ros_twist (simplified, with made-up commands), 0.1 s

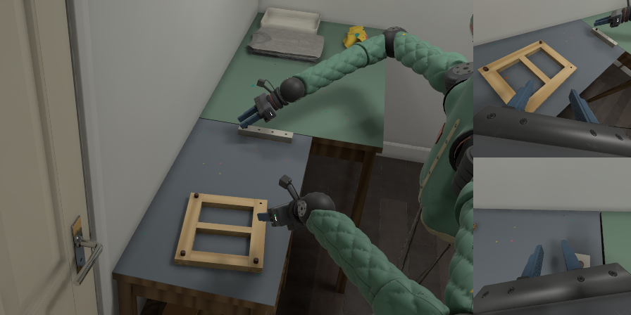R 775 -305 77, 74 31 -59, 38 -92 0, 36. L 565 258 152, 54 -58 -61, -73 -68 0, 70. Camera 434 1501 1156, 16 -81 -56, -97 -23 6

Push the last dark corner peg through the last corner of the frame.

right_twist: {linear: {x: -0.014, y: -0.116, z: -0.046}, angular: {x: 0.01, y: 0.05, z: -0.15}}
right_gripper: {position: 0.036}
left_twist: {linear: {x: 0.000, y: 0.001, z: 0.000}, angular: {x: 0.00, y: 0.00, z: 0.00}}
left_gripper: {position: 0.070}
